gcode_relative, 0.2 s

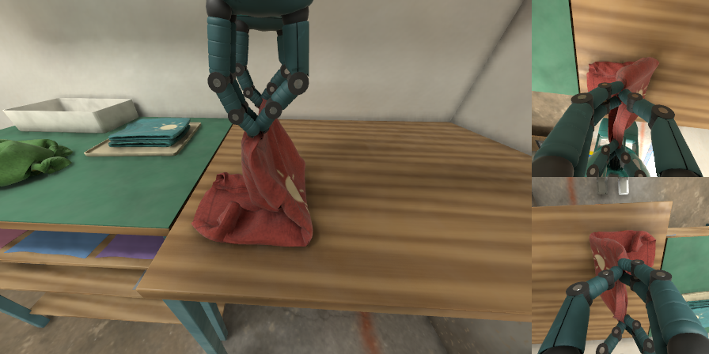R 394 37 193, 3 4 -100, -6 100 4, 0, tips 0 -6 145, 12 5 147, -12 4 148. L 519 49 192, -1 4 -100, 10 -99 -4, 0, tips 0 6 145, 12 -4 148, -12 -5 147. Base. Head 6 36. Camera 195 9 255, 81 8 -58, 10 -100 0

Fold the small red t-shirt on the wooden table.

T1 G91 G1 X-1.3 Y16.6 Z-9.7
T2 G91 G1 X-0.9 Y17.0 Z-8.5
